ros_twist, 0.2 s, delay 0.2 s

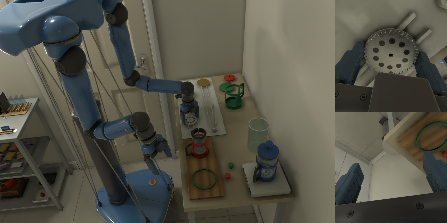R 402 -298 219, 29 -8 -95, 28 96 1, 94. L 399 210 19, 0 0 -100, -68 -73 0, 84. Base. Camera 741 -1016 1136, -28 72 -63, 96 26 -12

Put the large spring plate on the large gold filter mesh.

right_twist: {linear: {x: 0.000, y: 0.000, z: 0.000}, angular: {x: 0.00, y: 0.00, z: 0.00}}
right_gripper: {position: 0.094}
left_twist: {linear: {x: -0.001, y: 0.000, z: 0.006}, angular: {x: 0.00, y: 0.00, z: 0.00}}
left_gripper: {position: 0.079}
cmd_vel: {linear: {x: 0.000, y: 0.000}, angular: {z: 0.00}}
